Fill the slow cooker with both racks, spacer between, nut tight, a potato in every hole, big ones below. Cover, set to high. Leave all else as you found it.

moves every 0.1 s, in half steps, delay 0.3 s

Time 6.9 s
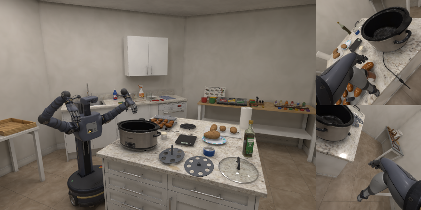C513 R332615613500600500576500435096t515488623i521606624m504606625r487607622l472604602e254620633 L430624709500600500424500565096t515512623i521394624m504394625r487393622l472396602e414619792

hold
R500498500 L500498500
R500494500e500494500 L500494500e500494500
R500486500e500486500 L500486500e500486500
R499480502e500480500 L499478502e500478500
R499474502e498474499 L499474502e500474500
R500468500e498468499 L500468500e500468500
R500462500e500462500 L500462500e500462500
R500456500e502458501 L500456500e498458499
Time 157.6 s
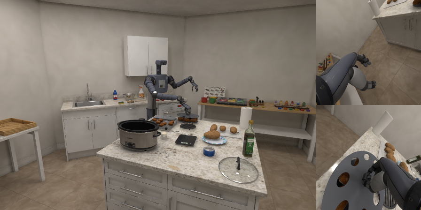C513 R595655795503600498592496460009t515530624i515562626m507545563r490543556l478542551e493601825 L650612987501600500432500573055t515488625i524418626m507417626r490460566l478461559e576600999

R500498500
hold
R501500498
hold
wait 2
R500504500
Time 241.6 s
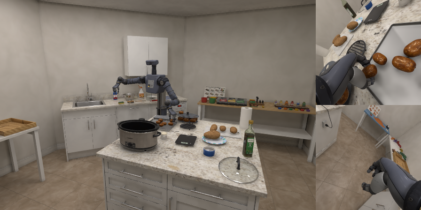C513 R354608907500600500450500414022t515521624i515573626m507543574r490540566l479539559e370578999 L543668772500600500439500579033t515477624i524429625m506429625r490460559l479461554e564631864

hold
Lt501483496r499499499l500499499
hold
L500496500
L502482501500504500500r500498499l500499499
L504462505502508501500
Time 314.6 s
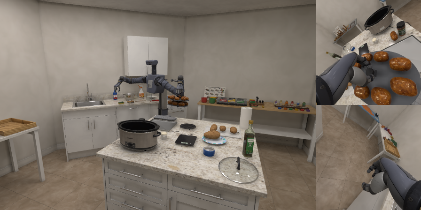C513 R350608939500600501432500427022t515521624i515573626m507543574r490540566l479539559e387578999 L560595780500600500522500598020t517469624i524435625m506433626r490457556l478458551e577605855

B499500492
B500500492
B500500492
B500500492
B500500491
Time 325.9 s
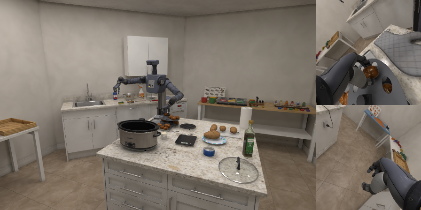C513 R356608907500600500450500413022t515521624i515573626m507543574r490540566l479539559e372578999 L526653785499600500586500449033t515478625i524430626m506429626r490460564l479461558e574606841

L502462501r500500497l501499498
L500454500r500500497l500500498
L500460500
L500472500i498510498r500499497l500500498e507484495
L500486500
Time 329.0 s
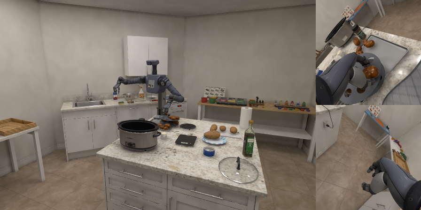C513 R356608907500600500450500413022t515521624i515573626m507543574r490540566l479539559e371578999 L524653790500600499565500576036t515479625i524429626m507428626r490458556l478458551e581624873

Lt500501500i500497500r500501504l500501503
L500496500i500499500r500502507l501502506
L500480500t500499500r500500504l501501503
L500458500r500500504l500500502
L501432498r500500502l500500502
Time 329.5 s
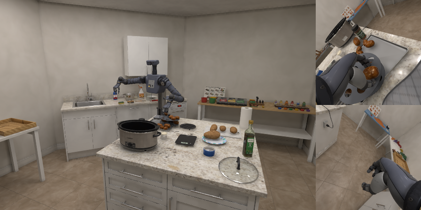C513 R356608907500600500450500413022t515521624i515573626m507543574r490540566l479539559e371578999 L524653790500600499565500576044t515483624i524424626m507424626r490458559l478459553e581624873

L503414490499500502500t500501500i500499500m500499500r500500502
L519432460494500506500r500500502
L535462428490498510500t500503500i500498500m500498500r500500502l500500501
L546484409486498513500t500502500r500501501l500500501
L548496405486498513500t500503500i500497500m500497500r500501501
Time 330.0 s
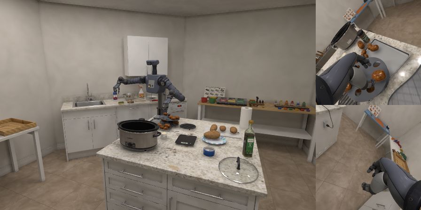C513 R356608907500600500450500413022t515521624i515573626m507543574r490540566l479539559e371578999 L525637788499600498565502576044t515483625i524424626m507423626r490459564l478460558e583620868

L546502409487498511500
L542504416485498510500l501501501
L532510437486498508500
L520516461493498505500
L510514483496498502500
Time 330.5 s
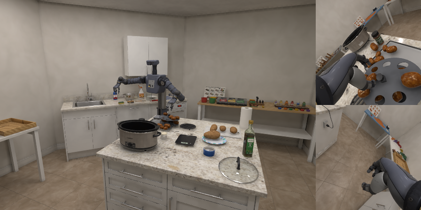C513 R356608907500600500450500413022t515521624i515573626m507543574r490540566l479539559e371578999 L537634764488598487563518575050t515486625i524421626m507420626r490460566l478460559e580617859

hold
hold
hold
hold
L500520500
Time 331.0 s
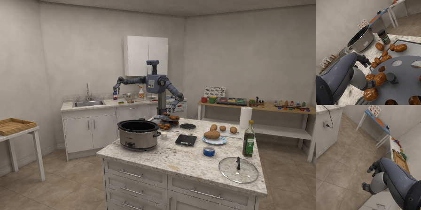C513 R356608907500600500450500413022t515521624i515573626m507543574r490540566l479539559e371578999 L540636756485597481561524575051t515486625i524420626m507420626r490460566l479461560e578617856

L500540500500498500500
L500552500500496500500
L500554500
L499548502
L500536500
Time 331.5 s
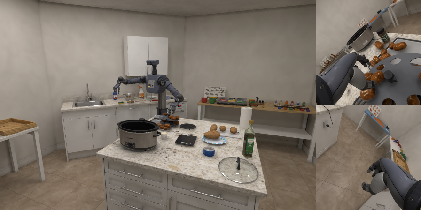C513 R356608907500600500450500413022t515521624i515573626m507543574r490540566l479539559e371578999 L540642756485597481561524576051t515486625i524420626m507420626r490460566l479461560e577619857

L500520500
L502506501
hold
Lt500495500i500505500m500505500
Lt500487500i500513500m500513500
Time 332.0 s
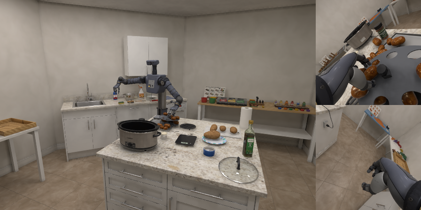C513 R356608907500600500450500413022t515521624i515573626m507543574r490540566l479539559e371578999 L540651756485597481560524576051t515486625i524420626m507420626r490460566l479461560e575622859

Li500513500
Lt500499500i500503500m500503500
Lt501496498i499501498m499498498r500500499l500500499
Lt502488497i499504498m499501498r500500497l500500497
L500498500t502483496i499507498m499505497l501500497
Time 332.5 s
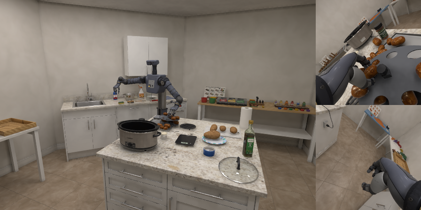C513 R356608907500600500450500413022t515521624i515573626m507543574r490540566l479539559e371578999 L540651756485597481560524576036t514480625i524428627m507430626r490460566l479461560e575622859

L500486500t501486497r500500497
L500474500t501485497i499511498m500508498r500500497l501499497
L500462500
L499456502i499511498r500500497
L500460500r500500497l500500498
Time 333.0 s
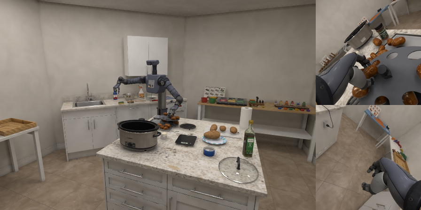C513 R356608907500600500450500413022t515521624i515573626m507543574r490540566l479539559e371578999 L540649756485597481560524576034t515477624i524427625m506429624r490460563l479461557e575622859

L500470500
L500484500m500506498r500499497l500500498
hold
hold
Lr499499499l500499499
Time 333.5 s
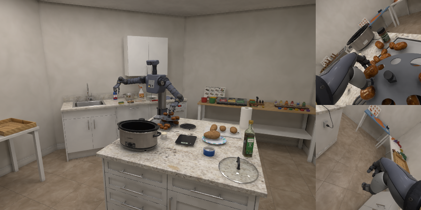C513 R356608907500600500450500413022t515521624i515573626m507543574r490540566l479539559e371578999 L540640756485597481560524576034t515478624i524428625m506430624r490460559l479460553e577619857

L496498502
L486494513504506498500
L470490524511512493500t502484497r500499499l500499499
L450488538516518488500
L433492551521524484500
L423496562523526484500
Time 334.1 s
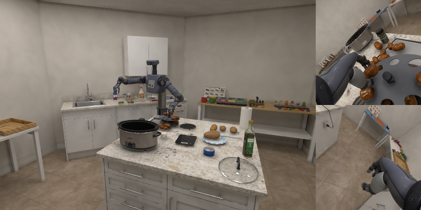C513 R356608907500600500450500413022t515521624i515573626m507543574r490540566l479539559e371578999 L538639758486598484563521575034t514478624i524428625m506430624r490459557l479459551e577618857

L422498563523526484500
L426512559522526483500
L436526551518524485500
L458540533512516491500
L479548516506508497500
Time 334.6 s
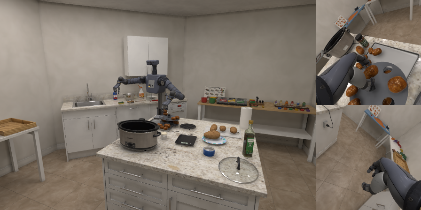C513 R356608907500600500450500413022t515521624i515573626m507543574r490540566l479539559e371578999 L520638774500600504579497561034t515478624i524428625m506430624r490458556l478458551e579611851

L494544506503502499500
L500534500t502488498i499507499m500505499r500499500
L501520498t501496500i500502500m500502500
Lt500501500i500499500m500499500r500501500
Lt500502500i500498500m500498500r500501500
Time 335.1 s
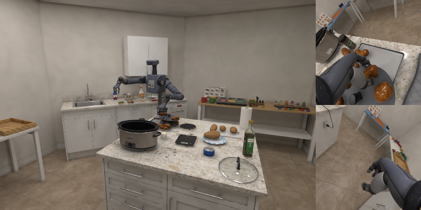C513 R356608907500600500450500413022t515521624i515573626m507543574r490540566l479539559e371578999 L512649780508599512585486552034t515478624i524428625m506430624r490458556l478458551e576611847

Lt500503500i500497500m500497500
Lt500504500i500496500m500496500
Lt500504500i500496500m500495500r500500503l500501503
Lr500501503
Lm500497500r500501507l501502506
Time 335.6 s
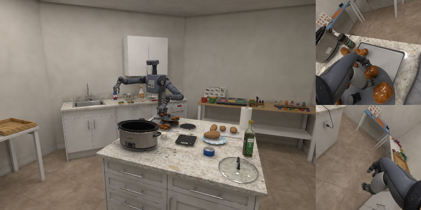C513 R356608907500600500450500413022t515521624i515573626m507543574r490540566l479539559e371578999 L512651780508599512584487552040t515481624i524425626m506427625r490458556l478458551e576612848

Ll500501503
L500496500
L500478500r500500502l500500502
L500456500r500500502
L503430499500504500500r500500502
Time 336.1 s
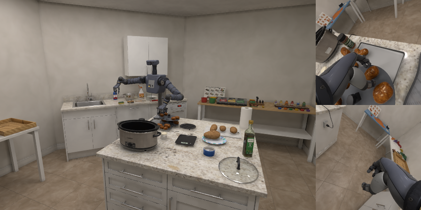C513 R356608907500600500450500413022t515521624i515573626m507543574r490540566l479539559e371578999 L512651780508599512584487552047t515485624i524422626m506422625r490460563l478460556e576612848

L508416498499510502500t500499500i499501500r500500502l501500502
L526436487495530504500m500501500
L546468476494550506500t500498500i500502500m500502500
L557490469495560509500t501495500i500503500
L560498463494562510500t500497500m500502501
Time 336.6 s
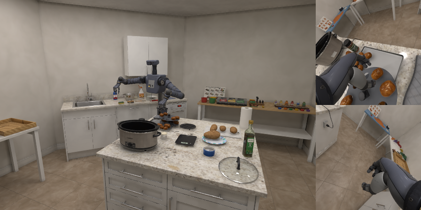C513 R356608907500600500450500413022t515521624i515573626m507543574r490540566l479539559e371578999 L514635779508599510588488546047t515484624i524422626m506422625r490460566l479461558e577607845

L559502465494562510500t500496499i500503499m500501500
L555504469495560509500t500491498i500505499m500505499r500500498l500500498
L542510476494548506500t500501500i500499500m500501500r499500500l500500501
L528516484495532504500i500498501
L513514494499516502500t500505501r500500501
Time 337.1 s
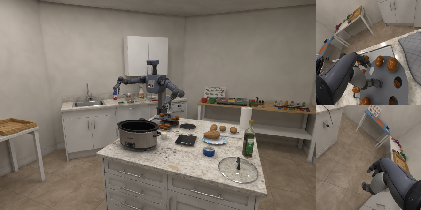C513 R356608907500600500450500413022t515521624i515573626m507543574r490540566l479539559e371578999 L529633770502600502600498493039t515480624i524426625m506425625r490460566l479461559e576599838

hold
hold
hold
L502514501t500497500i500503500m500502500l500500499
L503530499499500497500t501491499i500506499m500504499r500500498l500500498
L503544499t500496499i500503499m500502499r500500499l500500499
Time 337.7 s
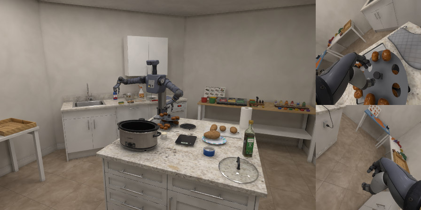C513 R356608907500600500450500413022t515521624i515573626m507543574r490540566l479539559e371578999 L534636767499600500596501473040t515481624i524425626m506425625r490460566l479461560e571596833

L503546499t501488498i499507499m500506499r500500498l500500499
L502540501t499503501i500499501m500500501r500500501l500500501
L501530503i500499501
L499516502
Lm500499500
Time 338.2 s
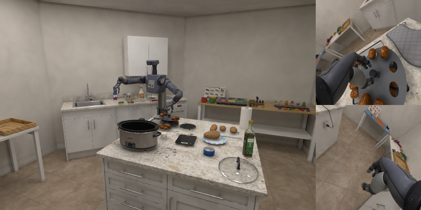C513 R356608907500600500450500413022t515521624i515573626m507543574r490540566l479539559e371578999 L535644767500600500596500473030t515474623i524430625m506429624r490460565l479461559e570599833

Lt500501500
Lt500495500i500506500m500505500
Lt500494500i500507500
Li500507500m500505500
Lt500495500i500507500m500506500
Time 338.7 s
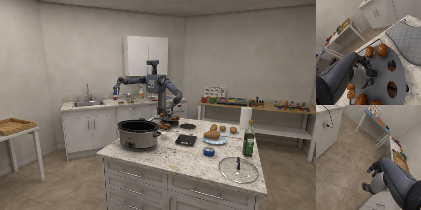C513 R356608907500600500450500413022t515521624i515573626m507543574r490540566l479539559e371578999 L535648768501600500596499473034t515478625i523429626m506429625r490460566l478461559e569600834

Lt500500499i500502499
Lt501493498i499506498m500503498
Lt502479494i498511496m500508496r500500498l501500498
Lt503468489i498516495m499513494r500500497
Lt503470489l501500497
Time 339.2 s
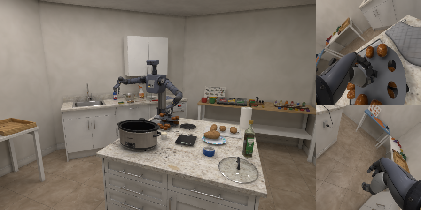C513 R356608907500600500450500413022t515521624i515573626m507543574r490540566l479539559e371578999 L534648768501600500596499473024t515474625i524436626m506435626r490460566l478461559e569600834

Li497517494m499514494r500500497
Lt503471488i497517494r500500497l500500498
Lt503470488l500500498
Lr500500497l500500498
Lt503469487i497518493m500515493l500499498
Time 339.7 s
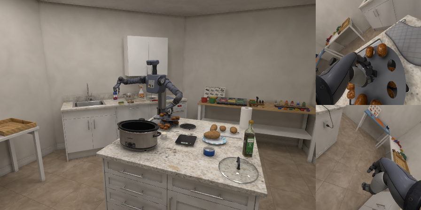C513 R356608907500600500450500413022t515521624i515573626m507543574r490540566l479539559e371578999 L535648768501600500596499473020t515471624i524437626m506435625r490460562l479460556e569600834

Lr500499497l500499498
Lt503468486l500499498
Lt503467486i496518493m499516493r500499498l500499498
hold
L502496501
Lr499499499l500499499
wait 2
L500496500500490500500
L500496500500476500500
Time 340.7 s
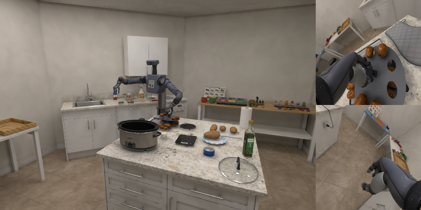C513 R356608907500600500450500413022t515521624i515573626m507543574r490540566l479539559e371578999 L535648768500600500596500473020t516471624i524437626m506435625r490458557l478458551e569600834

L500496500500468500500
L500496500500466500500
L500496500500464500500
L500496500498462499500
L500496500498462499500
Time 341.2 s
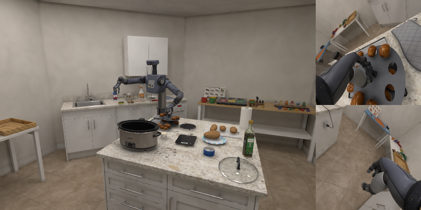C513 R356608907500600500450500413022t515521624i515573626m507543574r490540566l479539559e371578999 L535649768500600501600500490019t513471624i524438625m506435625r490458556l478458551e573602837

L500494500500462500500t510467486i497516494m499518492r500499499
L500494500499464502500
L500494500498464499500t512467486e519508527
L499494502498462499500
L501494503500466500500
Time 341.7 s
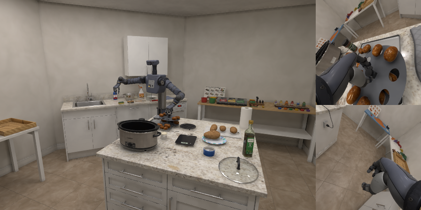C513 R356608907500600501450500413022t515521624i515573626m507543574r490540566l479539559e371578999 L535649767500600500597500525019t510471624i524439625m507434625r490458556l478458551e578605845

L501494503500478500500
hold
hold
hold
hold
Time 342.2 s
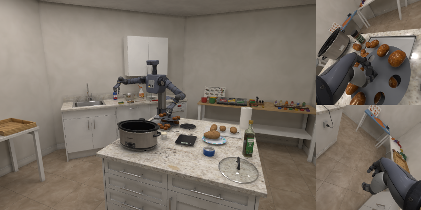C513 R356608907500600501450500413022t515521624i515573626m507543574r490540566l479539559e371578999 L535648767500600500587500550019t514471624i525438625m507435625r490457556l478458551e582608851

L499498502
hold
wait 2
L499496502500470500500t509466485i496517493
L499496502501440498500t508471488i496515494m498514494
L498496503500422500500t507474491i497513495m499512495
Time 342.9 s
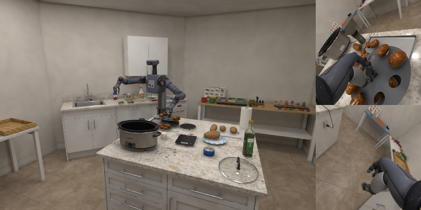C513 R356608907500600500450500413022t515521624i515573626m507543574r490540566l479539559e371578999 L535649767500600500587500550019t514471624i525438625m507435625r490457556l478458551e582608851

L498496503500412500500t506477492m499511495
L498496503500408500500t504479493i498513496m500510496e483534518
L499496502500408500500t503481494m500509496
L497496501500406500500t502482494i497512496m500508497
L497496501499406497500t502482495i498512496
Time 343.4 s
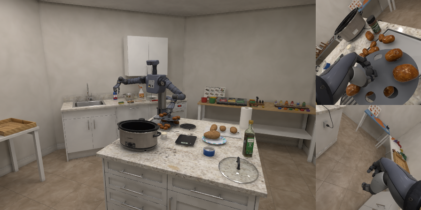C513 R356608907500600501450500413022t515521624i515573626m507543574r490540566l479539559e371578999 L535648767500600500549500587020t518471624i524437626m506435625r490457556l478458551e583613858

L499496502499406497500t502482495
L499496502501408498500t501487497i499509498m500506498
L499496502501416498500t501495499i499503499m500502499
L499496502501436498500t500501500i499499500m500499500
L499498502501492498500t501502500i499497500m500498500
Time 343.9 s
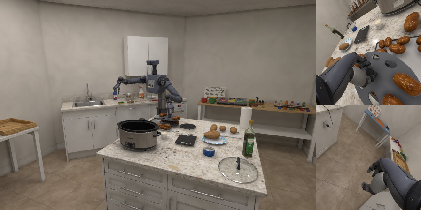C513 R356608907500600501450500413022t515521624i515573626m507543574r490540566l479539559e371578999 L535648767500600500464500593020t517472625i524437626m506435625r490457556l478458551e571622854

L499498502500550500500t501503500i500497500m500497500
L502498504500584500500t501504500i500496500m500496500
L502498504500598500500t499503500i500495500m500496500r500501504l501502503e581468540
L502500501500604500500t498502500r500501503l501503504
L500500500500606500500m500500499r500502507l500502504
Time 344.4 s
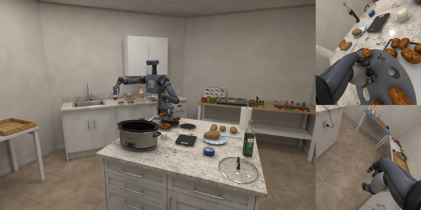C513 R355608907500600501450500413022t515521624i515573626m507543574r490540566l479539559e371578999 L534648767500600500442500581026t517474625i523434626m506432626r490457556l478458551e565624851

L500500500502604501500m500501500r500501504l501502503
L500498500502602501500i500501500l501502503
L503498499499600502500i500501499r500500502l501501503e513464477
L503500499499600502500r500500502
L500502500502602501500r500500502
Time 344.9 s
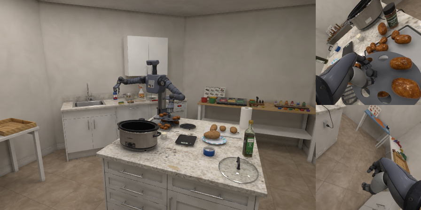C513 R356608907500600500450500413022t515521624i515573626m507543574r490540566l479539559e371578999 L535648767501600501533499594033t516477625i523429626m506429625r490459562l478461555e583613858

L498500499502602501500r500500502l500500501
L499500497501596503500r500500502
L501500498499588502500l500499501
L502498501500582500500t499493500i500505501m500507500
L502498501500578500500t499488500i500511501m500512500
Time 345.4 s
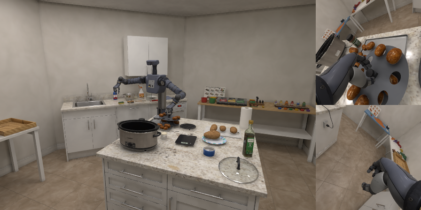C513 R356608907500600500450500413022t515521624i515573626m507543574r490540566l479539559e371578999 L535648767501600500596499528032t516477625i523430625m506430626r490459565l479462558e581603846

L500498500500568500500t499491499i500509500m500508499
L497498501500540500500t500496498i500499499m500500498r500500499
Lt500489496i499500498m500501497r500500497l500500498
Lt501483494i499502497m500503497l501500497
Lt500484495r500500497
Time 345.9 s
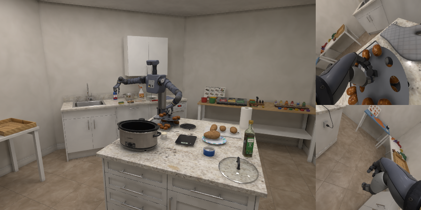C513 R356608907500600500450500413022t515521624i515573626m507543574r490540566l479539559e371578999 L535648767500600500589500455023t515474626i524436627m506436627r490459566l479461559e565597829

L497498501500490500500t500484496i499507499m500508498r500500497l501499497
L497498501500460500500i499507499
L496498502500430500500r500500497l500500498
L499498502500420500500t500487497i500504499m499505498r500500497l500500498
L500498500500420500500t501488497i500503499l500500498e560518560
